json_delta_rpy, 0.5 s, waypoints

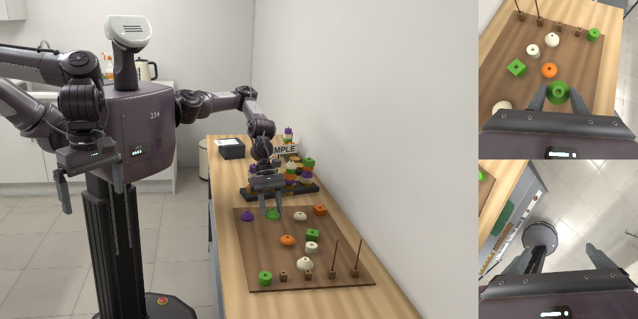R 331 -294 318, 0 0 -100, 0 -100 0, 110. L 454 243 93, 48 -31 -82, -54 -84 0, 46. Base. Camera 993 -640 702, -57 73 -38, 78 62 3

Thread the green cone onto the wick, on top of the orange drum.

{"right": {"position": {"x": 0.4, "y": -0.1, "z": 0.0}}, "left": {"position": {"x": -34.6, "y": 109.0, "z": 50.3}, "rotation": {"roll": -0.1, "pitch": 0.1, "yaw": 10.5}, "grip": 0.33}}
